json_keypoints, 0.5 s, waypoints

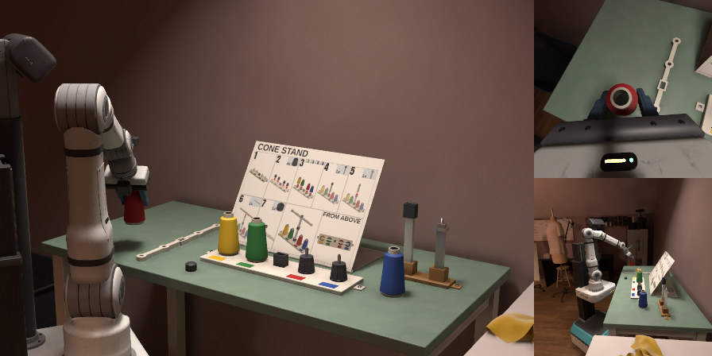R 255 397 131, 31 51 -80, 85 -53 -1, 49. Base. Camera -238 -1540 655, 41 89 -23, 91 -42 1
{"arm": {"points": [217.4, 335.3, 226.5, 225.9, 415.0, 130.9, 284.2, 378.6, 130.4]}, "base": [0.0, 0.0, 0.000]}

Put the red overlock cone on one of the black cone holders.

{"arm": {"points": [319.7, 205.7, 303.0, 356.9, 274.9, 207.7, 394.3, 229.6, 207.5]}, "base": [0.1, 0.0, 0.000]}
